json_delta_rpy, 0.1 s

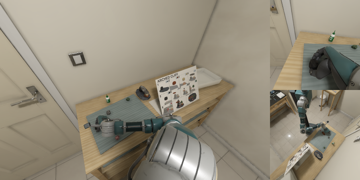R 505 -238 25, 38 27 -88, 67 -74 6, 36, tips 15 21 124, 24 69 125, 6 73 125, -10 40 61, -21 40 56. Base. Head -57 41. Camera 97 -75 673, 41 -63 -66, -84 -54 0

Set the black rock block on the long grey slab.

{"arm": {"position": {"x": 0.1, "y": 0.0, "z": 0.4}, "grip": 0.21}}
